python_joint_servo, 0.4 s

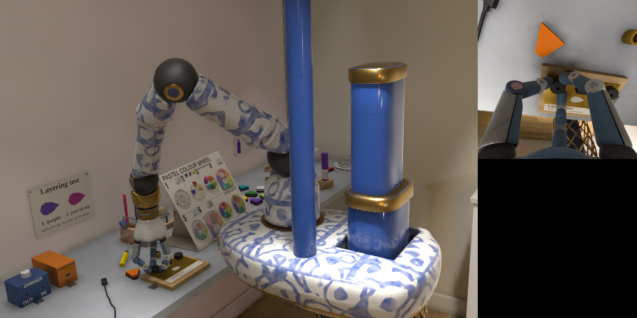R joints -63 47 -40 122 60 33 89, 390 185 32, 0 0 -100, -35 -94 0, 19, tips 0 -16 145, 17 1 145, -10 15 146. Torso joints 468. Base. Camera -543 996 644, 59 -77 -26, -80 -59 -6
arm.servo_j([-1.099, 0.827, -0.691, 2.135, 1.049, 0.574, 1.547])
arm.gripper.move(0.019)
arm.move_thumb(0.000, -0.016, 0.145)
arm.move_index(0.017, 0.001, 0.145)
arm.move_middle(-0.010, 0.015, 0.146)
torso.move(0.468)
base.move(0.000, 0.000, 0.000)

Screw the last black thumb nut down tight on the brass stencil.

arm.servo_j([-1.116, 0.833, -0.709, 2.137, 1.065, 0.586, 1.635])
arm.gripper.move(0.018)
arm.move_thumb(0.001, 0.007, 0.131)
arm.move_index(-0.022, 0.002, 0.121)
arm.move_middle(0.010, -0.021, 0.121)
